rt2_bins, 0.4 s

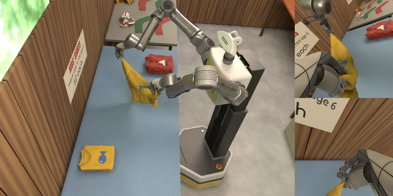R 659 -433 311, 1 0 -100, 53 -85 0, 0, tips 21 62 128, 29 62 137, 5 45 129, -11 52 132. L 477 -37 307, -1 0 -100, -45 89 0, 0, tips 19 -50 131, 27 -63 136, 7 -62 135, -11 -56 132. Base. Camera 877 1109 1590, -19 -64 -74, -97 23 4

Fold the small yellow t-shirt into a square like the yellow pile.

0 120 124 136 128 129 131 255 128 128 128 128 128 128 128 128 128 128 128 128 130 133 137 128 128 124 255 128 128 128 128 128 128 128 128 128 128 128 128 128 128 128
